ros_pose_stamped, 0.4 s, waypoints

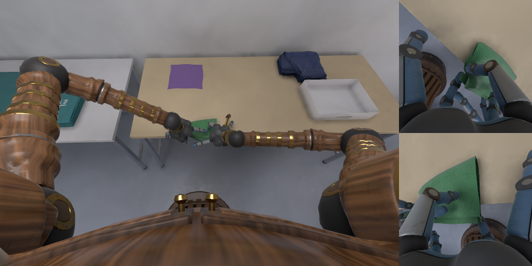R 559 -95 822, 52 31 -79, -67 -42 -61, 49, tips 0 -33 179, 146 0 158, 0 35 179, -140 0 162. L 550 67 839, 27 -14 -95, 96 9 26, 8, tips 0 14 175, 115 0 177, -1 -14 175, -123 0 175. Base. Camera 101 -3 1703, 47 -1 -89, -3 -100 0
right_pose: {position: {x: 0.5593, y: -0.0947, z: 0.8221}, orientation: {x: -0.826, y: 0.462, z: -0.161, w: 0.279}}
right_gripper: {position: 0.0487}
right_thumb: {thumb_x: 0.0000, thumb_y: -0.0334, thumb_z: 0.1788}
right_index: {index_x: 0.1460, index_y: 0.0001, index_z: 0.1576}
right_middle: {middle_x: -0.0002, middle_y: 0.0350, middle_z: 0.1788}
right_ring: {ring_x: -0.1405, ring_y: -0.0001, ring_z: 0.1624}
left_pose: {position: {x: 0.5504, y: 0.0672, z: 0.8392}, orientation: {x: 0.673, y: 0.724, z: 0.041, w: 0.147}}
left_gripper: {position: 0.0083}
left_thumb: {thumb_x: 0.0000, thumb_y: 0.0139, thumb_z: 0.1755}
left_index: {index_x: 0.1149, index_y: -0.0002, index_z: 0.1768}
left_middle: {middle_x: -0.0006, middle_y: -0.0140, middle_z: 0.1751}
left_ring: {ring_x: -0.1233, ring_y: 0.0000, ring_z: 0.1746}
base: {forward: 0.0000, left: 0.0000, turn_left: 0.000}

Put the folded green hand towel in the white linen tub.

right_pose: {position: {x: 0.5552, y: -0.0966, z: 0.8261}, orientation: {x: -0.824, y: 0.466, z: -0.163, w: 0.277}}
right_gripper: {position: 0.0346}
right_thumb: {thumb_x: 0.0000, thumb_y: -0.0260, thumb_z: 0.1788}
right_index: {index_x: 0.1452, index_y: -0.0002, index_z: 0.1578}
right_middle: {middle_x: -0.0002, middle_y: 0.0271, middle_z: 0.1789}
right_ring: {ring_x: -0.1460, ring_y: -0.0001, ring_z: 0.1570}
left_pose: {position: {x: 0.5506, y: 0.0677, z: 0.8391}, orientation: {x: 0.673, y: 0.724, z: 0.040, w: 0.147}}
left_gripper: {position: 0.0000}
left_thumb: {thumb_x: 0.0000, thumb_y: 0.0108, thumb_z: 0.1736}
left_index: {index_x: 0.1150, index_y: -0.0002, index_z: 0.1768}
left_middle: {middle_x: -0.0003, middle_y: -0.0071, middle_z: 0.1713}
left_ring: {ring_x: -0.1289, ring_y: 0.0000, ring_z: 0.1708}
base: {forward: 0.0002, left: -0.0004, turn_left: 0.001}
